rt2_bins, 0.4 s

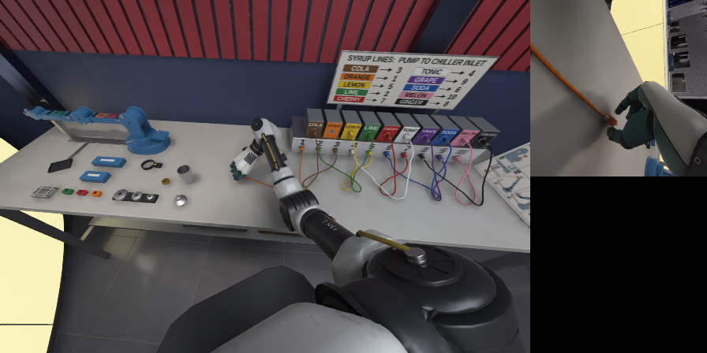R 573 -149 25, 42 36 -83, -65 76 0, 14, tips 15 26 124, 15 67 126, 6 44 74, -10 40 66, -22 39 59. Base. Head -25 48. Camera 80 -37 600, 58 -28 -76, -42 -91 1

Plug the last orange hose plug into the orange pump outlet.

0 128 128 123 128 128 128 217 128 128 128 128 128 128 128 128 128 128 128 128 128 128 128 128 128 128 128 128
